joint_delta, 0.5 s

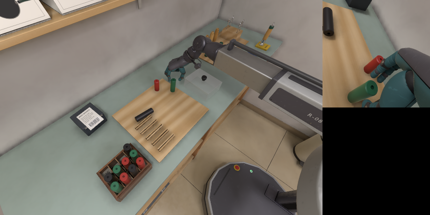R joints 9 89 196 28 -64 -53, 797 -25 960, 0 -1 -100, 80 61 0, 42, tips 15 18 122, 24 75 123, 6 75 123, -9 31 78, -18 32 70. Torso joints 676. Base. Camera 438 480 1538, 39 -43 -81, -74 -67 0

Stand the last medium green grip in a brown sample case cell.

R500488500507510490469t500508500i500490500m500490499r500500500l500500501 B500500500
